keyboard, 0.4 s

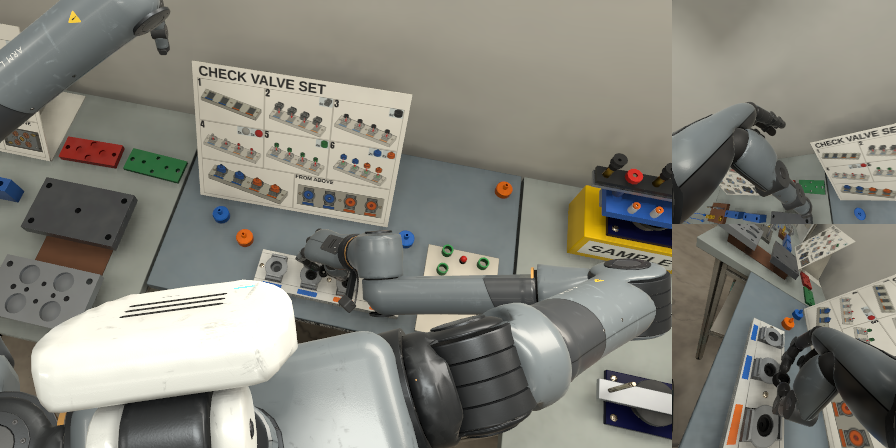R -25 968 349, 1 100 0, -83 1 55, 6, tips 17 29 108, 25 59 109, 6 45 63, -14 43 56. L -243 526 563, 0 100 0, 21 0 -98, 96, tips 17 13 122, 29 -106 123, 6 -107 125, -18 -107 121. Camera 1032, 0 91 42, 100 0 0

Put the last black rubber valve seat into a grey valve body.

R> a72 r3 w16 q16 j1 x6
